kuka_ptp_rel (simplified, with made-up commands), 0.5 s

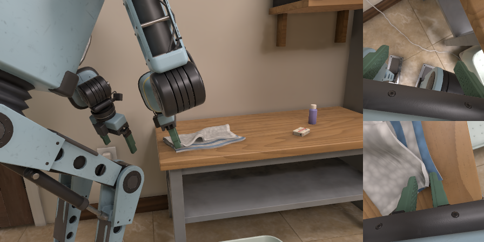R joints 33 24 -51 108 -2 -92 105, 320 -170 483, 18 -21 -96, -78 -63 -1, 22. L joints 53 3 -105 99 -1 -102 107, 183 -39 500, 36 9 -93, 7 -100 -7, 110. Torso joints 300. Camera -341 -722 822, 75 60 -29, 61 -79 -6

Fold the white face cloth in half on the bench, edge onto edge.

R: PTP_REL {A1 -0.79, A2 2.55, A3 -0.20, A4 2.45, A5 0.82, A6 -0.03, A7 0.86}
